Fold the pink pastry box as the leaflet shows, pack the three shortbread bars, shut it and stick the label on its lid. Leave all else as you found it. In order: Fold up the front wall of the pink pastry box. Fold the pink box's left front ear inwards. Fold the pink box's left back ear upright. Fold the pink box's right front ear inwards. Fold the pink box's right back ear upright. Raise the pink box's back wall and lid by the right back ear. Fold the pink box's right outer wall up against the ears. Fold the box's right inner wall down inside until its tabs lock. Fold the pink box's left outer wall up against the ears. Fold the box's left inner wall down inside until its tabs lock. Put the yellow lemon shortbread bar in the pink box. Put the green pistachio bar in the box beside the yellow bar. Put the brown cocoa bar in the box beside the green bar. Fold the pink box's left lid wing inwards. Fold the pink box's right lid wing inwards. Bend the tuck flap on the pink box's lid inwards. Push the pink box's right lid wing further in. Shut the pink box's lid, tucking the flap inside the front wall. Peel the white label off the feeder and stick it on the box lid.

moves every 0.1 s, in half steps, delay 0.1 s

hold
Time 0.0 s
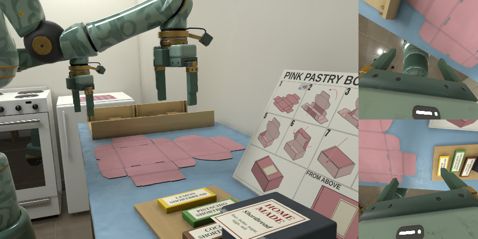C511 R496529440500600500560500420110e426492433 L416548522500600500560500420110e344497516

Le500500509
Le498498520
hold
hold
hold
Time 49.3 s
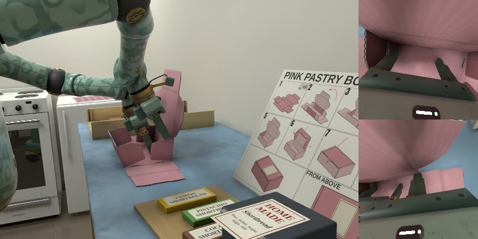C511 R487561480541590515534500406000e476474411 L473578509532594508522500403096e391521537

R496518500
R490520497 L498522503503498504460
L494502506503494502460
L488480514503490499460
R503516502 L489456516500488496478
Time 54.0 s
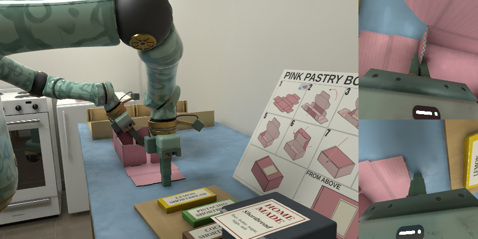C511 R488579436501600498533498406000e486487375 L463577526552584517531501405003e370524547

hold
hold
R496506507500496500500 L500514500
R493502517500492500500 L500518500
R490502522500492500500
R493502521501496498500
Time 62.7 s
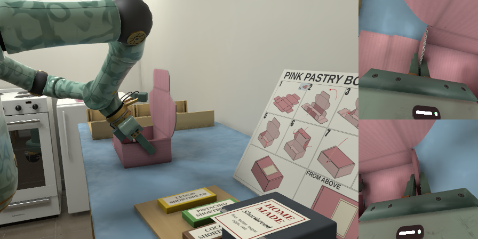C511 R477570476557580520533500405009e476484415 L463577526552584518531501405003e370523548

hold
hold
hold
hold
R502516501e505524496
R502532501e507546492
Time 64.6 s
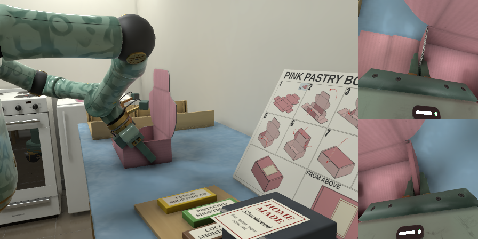C511 R477575476556581519532500405009e477493413 L464577526552584518531501405003e370523547

R503500502500498496495 L498496499498500503500
R503498502502500497495 L494466494494502510500
R502496501502500497500 L491428495493500521500
L482408499491500529500
R499500497 L479410504488500534472
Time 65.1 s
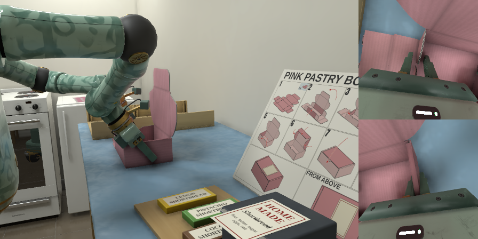C511 R477575477557580519532500405009e477493413 L462568526542590514531500405029e374515550

R504502484 L486448501487500536500
R510502469 L492490498488500537500
R512500461e518506464 L485524526492500530500
R512500461e520516456 L471540564495500522500
R512500463e516516459 L461550586495500518500
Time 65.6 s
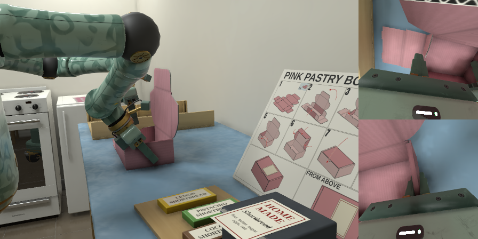C511 R479575470557580519533500405009e480494405 L458562530514599505531501405000e379509549

R510502466e513504468 L463550587496498516500
R507508479498500499500e505504487 L468554583496498516500
R503514490497500498500 L473558574496500516500
R502514497 L484544549500500509500
L496528516
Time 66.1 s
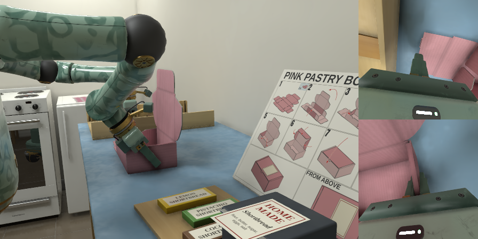C511 R481575465556581518533499405009e482494401 L449576552499600500531500405000e378513549

R502512497498500495500 L500516500
L501514498
hold
hold
R502516497 L501504494500506500500
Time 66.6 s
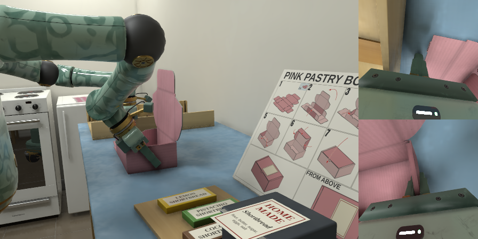C511 R481575465556581518532499405009e482494401 L449579552500600501531501405000e378514548

R501518498 L501502489500512500500
L503502483
L505502482501504498500
L505500487503502486500
R502518497 L502496492504500472500
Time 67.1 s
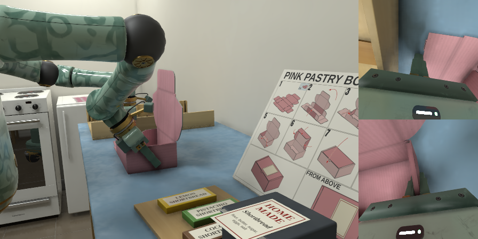C511 R481575465555581518533499405009e482494401 L450579550503600503526502403000e376515549

L502494492495498463500
L504492493485496464500
L505488491475492475500
L505482491469488485500
L503474490466490488500
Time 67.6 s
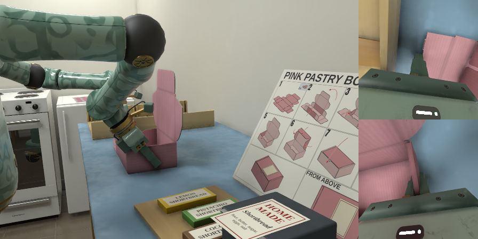C511 R481575465555581518533499406009e482494401 L450577549527596493530485406000e362517552

L505468487466496488500
L508462477469498490500
L515460465475500495500
L522474453483508506500
L526494446489516519500
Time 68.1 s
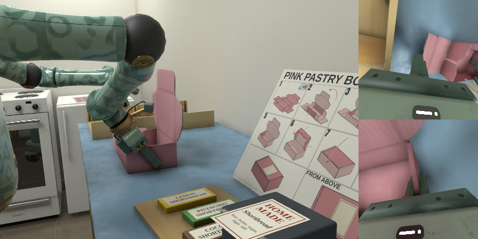C511 R481575465555581518533499406009e482494401 L451568545533589470531460414000e362515553

L524508445490518526500
L520514452492514527500
L512528470504508521500
L506542485519504515500
L502548497530500512500
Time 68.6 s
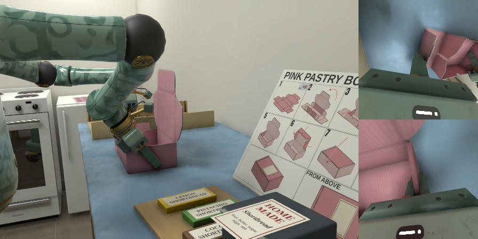C511 R481575465555581518532499405009e482494401 L455572535511593466529464411000e378515548

L499540502534500512500
L502524501535500511500
L504510497532500509500
L505504491521500507500
L506504485
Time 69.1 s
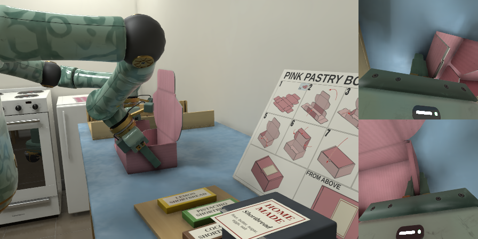C511 R481575465555581518532499405009e482494401 L455579535502600493531493405000e383515545

L507502483
L508500482496500500500
L506498485489500496500
L505494491481500494500
L504490493474500490500
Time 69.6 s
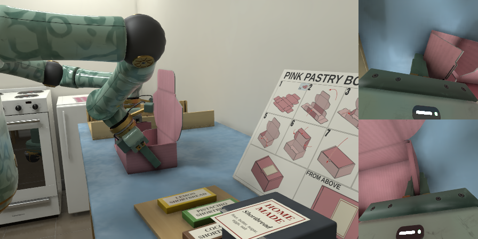C511 R481575465555581518532499405009e482494401 L456579532503600491531490405000e382515546

L505484491469500490500
L505480487467500489500
L507476483471500491500
L508472477481500494500
L513468468
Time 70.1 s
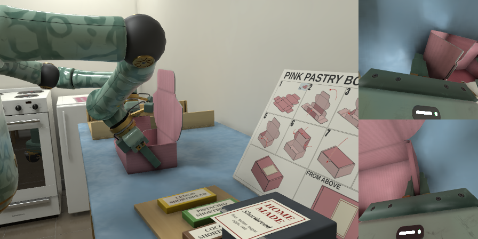C511 R481575465555582518532499405009e482494401 L457573529511593465529463412000e378516547

L517472457
L518478451499500497500
L515478456500496488500
L511476467499492481500
L507482483500494484500
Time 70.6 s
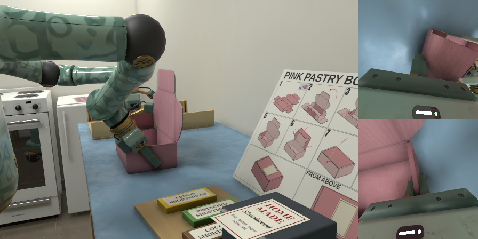C511 R481575465555582518533499405009e482494401 L460567520517592465528461412000e377515548

L503490495499498493500
hold
hold
L507474495495496488500
L512454491491490475540e463492516
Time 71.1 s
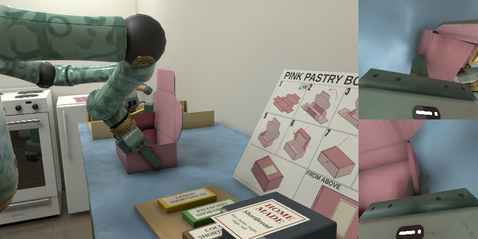C511 R481575465555582518533499405009e482494401 L461563518525590464528458414000e375515549

L508462490493486471500e455500516
L506484490496488475500
L509502480497492485500
L511508472499496493500
L513510473506494490500
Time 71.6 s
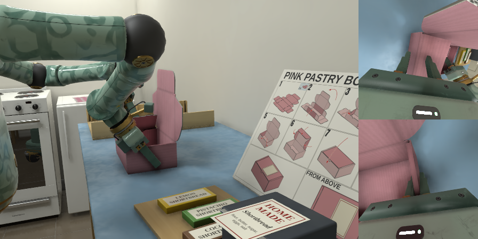C511 R481575465555582518533499406009e482494401 L463559515544582464527450418040e368517551

L513510480512490486500
L508514486521492491503
L505520491529496498500
L503522495533498502500
L501522498534498505500
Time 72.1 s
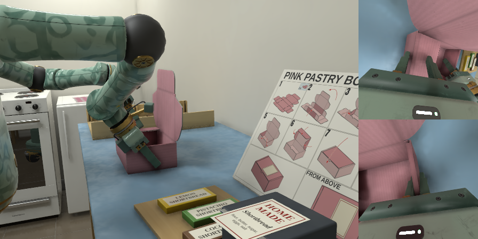C511 R481576465555582518532499405009e482494401 L465562510552584481528463412043e370519549

L503514499522498505500
L502506501
hold
hold
hold
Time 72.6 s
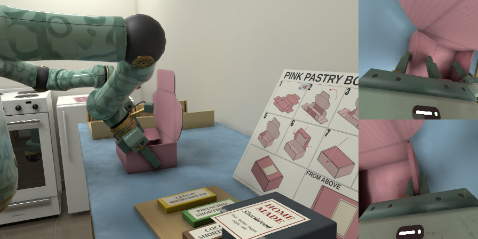C511 R481576465555582518533499405009e482494401 L465564510550586493530475408043e373519548

hold
L502516501511500504497
L501528503523500508491
L501530503527500508500
L501530503525500509490
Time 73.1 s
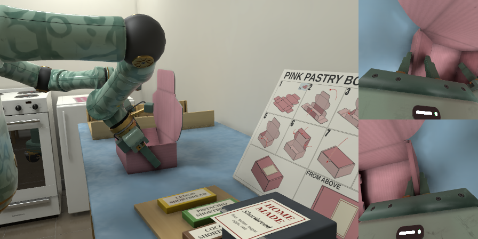C511 R481576465555582518533499405009e482494401 L465568511547588504531488406034e377520546

L499528506518500508492
L498526503514502503492
L498514508511500492500
L497506510510500483490
L496504511509500480490
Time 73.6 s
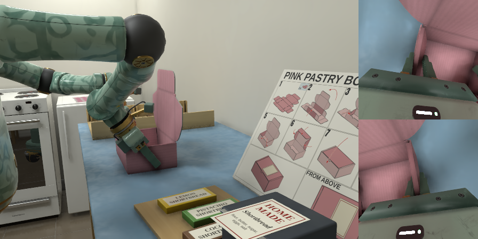C511 R481576465555582518533499405009e482494401 L464571512552584515531498405021e377522545

L498502512510500483490
L498504512510500490490
L499504511508500498490
hold
hold
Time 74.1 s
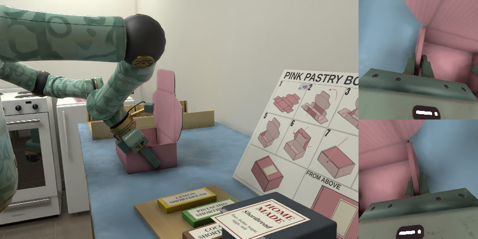C511 R481576465555582518533499406009e482494401 L464570513558580516531497405016e373523546

hold
hold
hold
hold
L501506507503500502490
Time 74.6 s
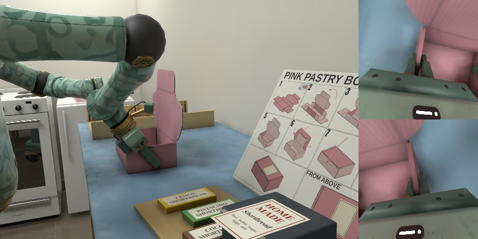C511 R481576465555582518533499406009e482494401 L464570513558580517531498405014e373523546

hold
hold
L501508503502502501497
hold
L502504501
L502500501
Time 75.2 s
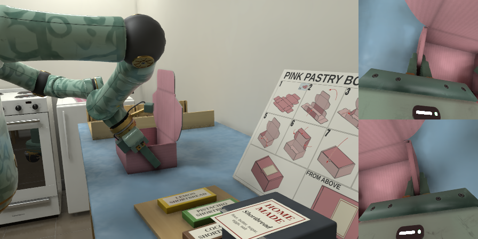C511 R481576465555582518532499405009e482494401 L463570514557580519531500405009e374523546

L502498501
L502496501
hold
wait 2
L502514501
L499530502
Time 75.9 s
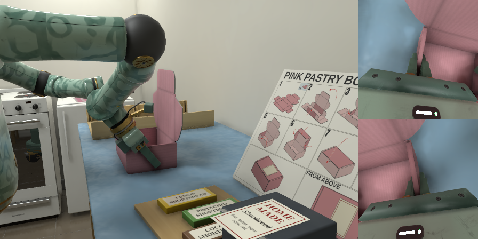C511 R481576465555582518532499405009e482494401 L464570514557580519531500405009e374523546

L499538502
L499546502
L499552502499500502507
L499552502
L499544502
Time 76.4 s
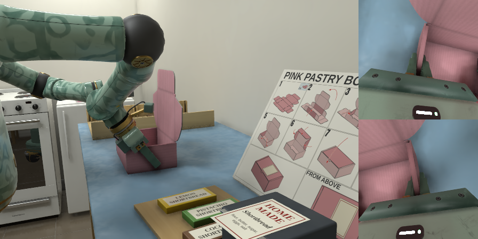C511 R481576465555582518532499405009e482495401 L464575513557580518531500405010e373526545

hold
hold
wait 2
R503490499499498493521 L502496501500500500521e503492504
R501460498 L501464503e504478509
R494420499 L497422501e503464515
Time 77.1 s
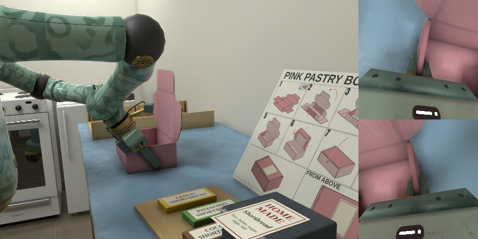C511 R481574465556581517532498405028e482492401 L463574514556581518531500405027e374524546

R482402492499500497531 L488402498e501456519
R481412476496500511500 L485416510e492458518
R492438466493500521500 L488442530501500498470e479466521
R498468474493500517500 L493466553503500495500
R499490490 L499480572502500492500
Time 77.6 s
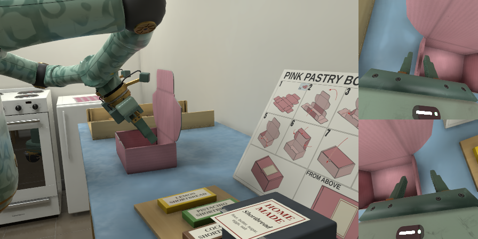C511 R478554459548586515533498406061e484478393 L461554520558579519531500405000e370514551

R498498499499502502500 L500484582503502490500
R499500502 L499486575504502489500
L500492546
hold
L500500500
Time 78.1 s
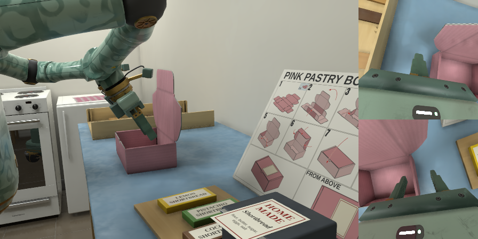C511 R478553459548587514532498405061e484477393 L461551534563575520530500405000e360512554

hold
hold
hold
R497498498
L499500497
hold
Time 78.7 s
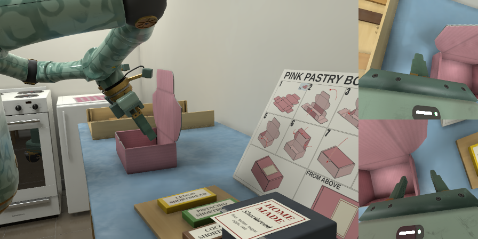C511 R478553459548587514533498405061e484477393 L461551534563575520530500405000e361512554

L498500499
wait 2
R512504454497496505500
R526510409497494510500
R536514390498494512500
R539518393495494513500
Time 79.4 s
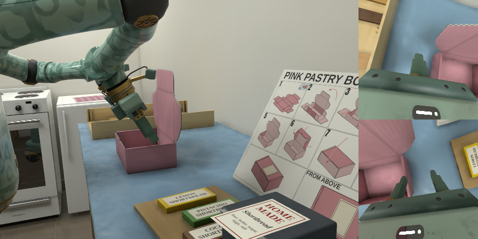C511 R481554447543589515535498406061e486479374 L461551534563575520530500405000e360512554

R542522400495494513500
R546526402495494513500
R547530400495492513500
R547532400495492513500
R544542408496494511500
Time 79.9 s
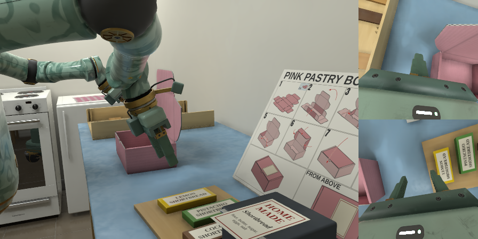C511 R493561420531594513542499409061e479487342 L461551534563575520530500405000e360512554

R539548418494494510500
R524534449496496507500
hold
hold
R499498502
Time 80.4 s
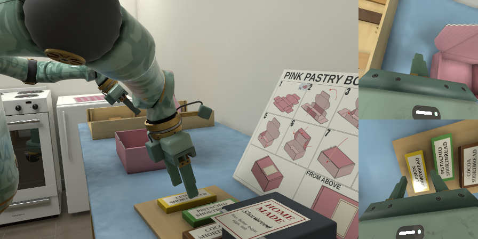C511 R500569406524596512545500411061e474490333 L461551534563575520530500405000e360512554

hold
hold
R501510503e505496507
R503522506
R503528504
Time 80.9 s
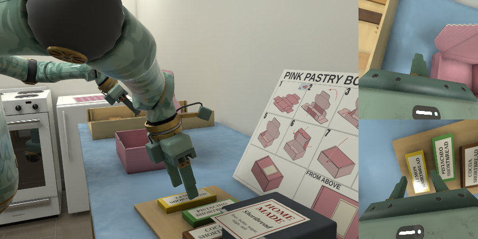C511 R500572407525596512545500410061e475490335 L461551534563575520530500405000e361512554

R500530500
R498518499
hold
hold
R499500497500498500484
hold
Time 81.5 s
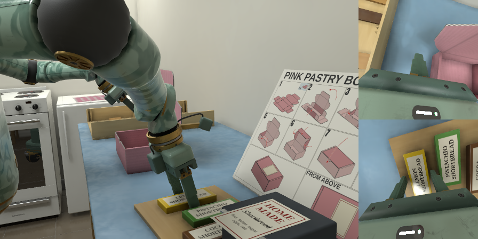C511 R500575407524596512545500411061e475492336 L461551534563575520530500405000e361512554

R500500500
hold
hold
hold
R498494499
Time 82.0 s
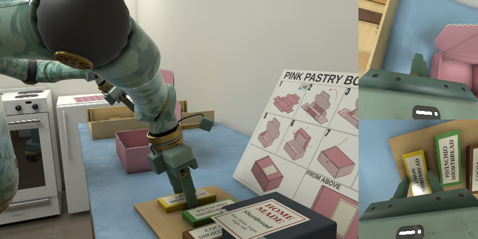C511 R500575407524596512545500411047e476492336 L461551534563575520530500405000e361512554

R498472499500500500496
R497446505
R483438534500502500500
R465444567500504500500
R456456588500504500500
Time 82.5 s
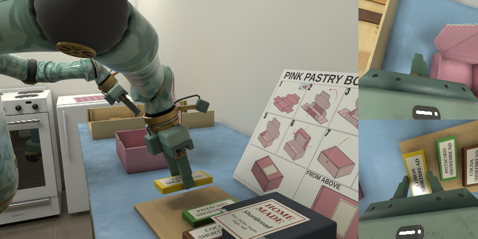C511 R497564414525596512544500410047e477487339 L461551534563575520530500405000e360512554

R453464593500504500500e536466591
R451470592500504500500
R450472594500504500500
R454478596500504500500
R457482597500504500500
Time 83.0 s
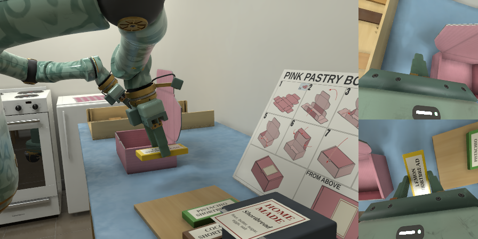C511 R484556439525596510540499408047e485479367 L461551534563575520530500405000e360512554

R461490599502504501500
R464494601503504499500
R466498602
R468500603500502500500
R468502603502504501500
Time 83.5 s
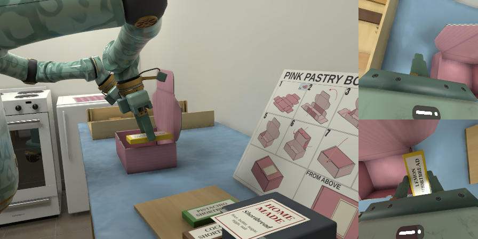C511 R475555466525596509537499407047e483477396 L461551534563575520530500405000e360512554

R468502603503504499500
R468502603503504499500
R469500604501504498500
R469500604
R470500595503502499500
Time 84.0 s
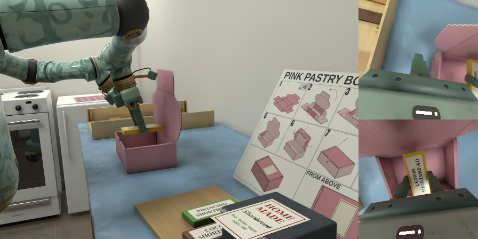C511 R466556494526596508533499406047e470482423 L461551534563575520530500405000e360512554

R483498559503502499500
R496498520
hold
hold
hold
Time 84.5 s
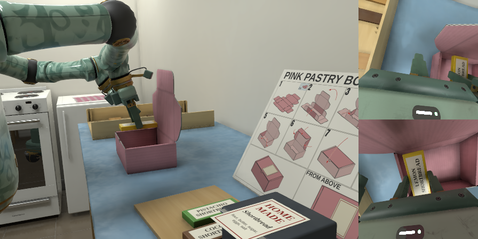C511 R464556501526596509532500405047e466483429 L461551534563575520530500405000e360512554

hold
hold
R502498501
R502498501
hold
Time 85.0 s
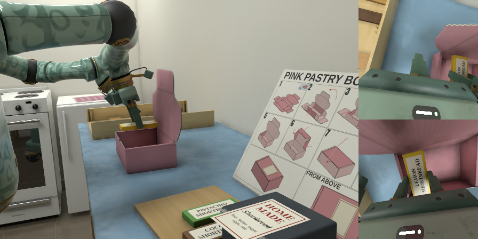C511 R464556502526596508533500405047e465484429 L461551534563575520530500405000e360512554

hold
R500518500
R502544501500502500500
R501574503
R502590501
R501580498
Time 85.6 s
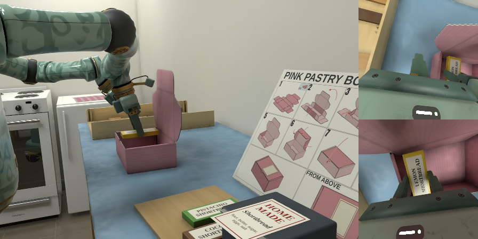C511 R465567502526596508531499405047e464493431 L461551534563575520530500405000e360512554

R498552499503500499510
R498524499503500499505
R498506499500500500500
hold
R500492500
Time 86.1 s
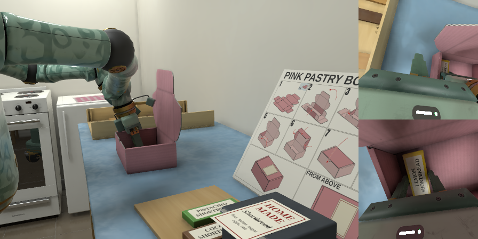C511 R465577502526596508531500405052e463498431 L461551534563575520530500405000e360512554

R500460500
R501424498
R499406497e510432490
R500412491500500500505
R512442458
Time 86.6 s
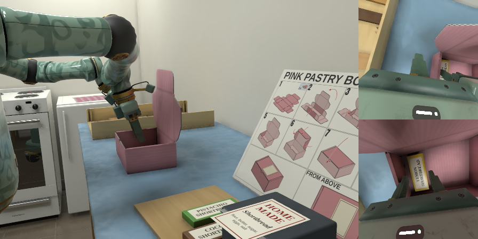C511 R465562502526596509532500405054e466485429 L461551534563575520530500405000e360512554

R523476421500498500500
R530494400499496502500
R532498397
R530496397497496501500
R529498399
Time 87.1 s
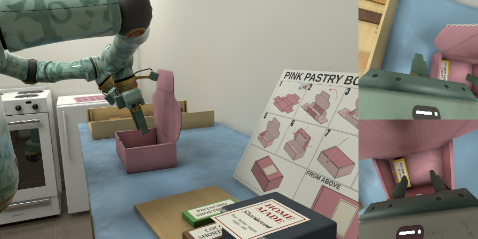C511 R471556480526596510534500406057e479478408 L461551534563575520530500405000e360512554

R530498397500496500500
R530498397
R530496397497498501500
R531498398497496501500
R536502399
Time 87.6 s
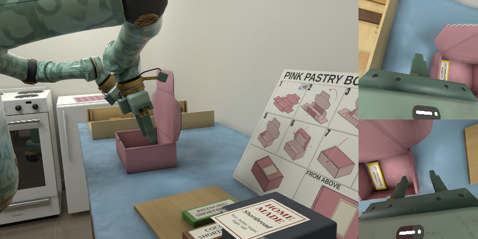C511 R479555454526596510537500407057e485477380 L461551534563575520530500405000e360512554

R541506402498498499500
R548510405498496499500
R551514409
R552516410499498502500
R553516413499496502500
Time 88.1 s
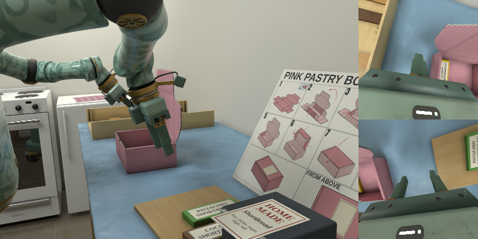C511 R491557429525596511540500408057e482482352 L461551534563575520530500405000e360512554

R553516413
R554516411498498499500
R554518411498498499500
R552522415500496500500
R550536418500496500500
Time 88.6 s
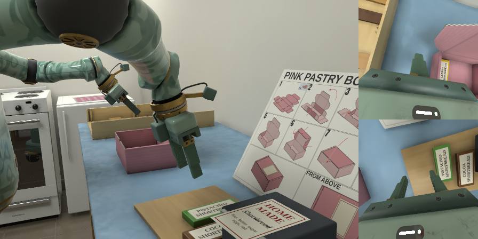C511 R505562406524596511543500410057e472488331 L461551534563575520530500405000e360512554

R544544429
R527530456499498497500
hold
hold
R499498502
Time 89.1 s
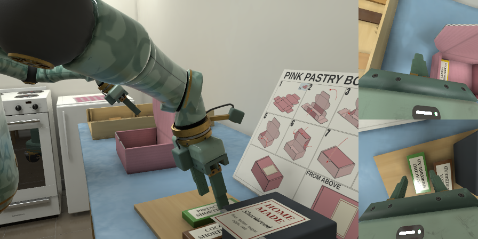C511 R513569393525596512545500411057e469491326 L461551534563575520530500405000e360512554

R500500500
hold
R498506499
R498516499
R498526499
